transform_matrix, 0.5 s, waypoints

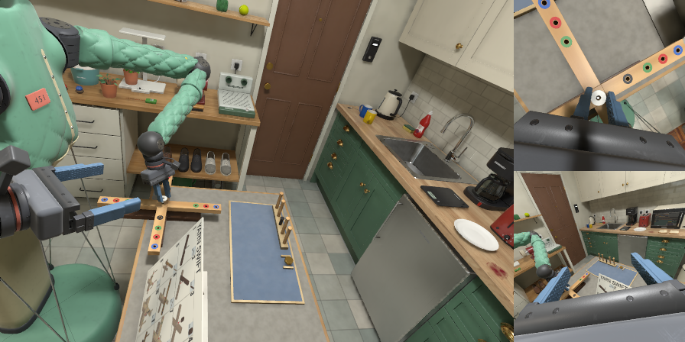R 464 -419 530, 70 69 -18, 71 -71 5, 110. L 471 28 113, 28 -22 -94, -61 -79 0, 27. Camera 613 -803 872, 17 81 -57, 98 -6 21
right matrix: 0.092 0.706 0.702 0.464 0.157 -0.706 0.690 -0.419 0.983 0.047 -0.176 0.530; gripper: 0.110
left matrix: 0.744 -0.608 0.277 0.471 -0.568 -0.794 -0.218 0.028 0.352 0.005 -0.936 0.113; gripper: 0.027

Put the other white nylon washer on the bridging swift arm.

right matrix: 0.090 0.706 0.702 0.464 0.158 -0.706 0.690 -0.418 0.983 0.049 -0.176 0.531
left matrix: 0.741 -0.608 0.284 0.469 -0.568 -0.794 -0.218 0.029 0.358 0.000 -0.934 0.088; gripper: 0.000
